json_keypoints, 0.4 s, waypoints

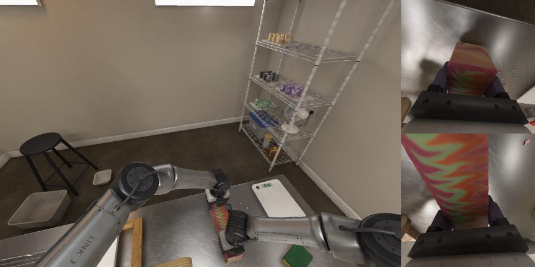R 461 -37 60, 1 0 -100, 51 -86 0, 63. L 607 49 60, 0 0 -100, 51 -86 0, 63. Base. Camera 243 23 759, 75 21 -63, 27 -96 0
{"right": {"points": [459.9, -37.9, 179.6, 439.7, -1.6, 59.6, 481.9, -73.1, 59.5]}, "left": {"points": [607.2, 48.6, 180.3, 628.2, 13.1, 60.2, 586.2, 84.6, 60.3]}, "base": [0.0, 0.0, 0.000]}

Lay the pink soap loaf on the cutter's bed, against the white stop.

{"right": {"points": [461.2, -37.2, 212.7, 443.5, -5.5, 92.8, 479.6, -67.9, 92.7]}, "left": {"points": [608.9, 47.4, 212.8, 626.4, 16.3, 92.7, 590.4, 78.7, 92.9]}, "base": [-0.1, 0.0, 0.000]}
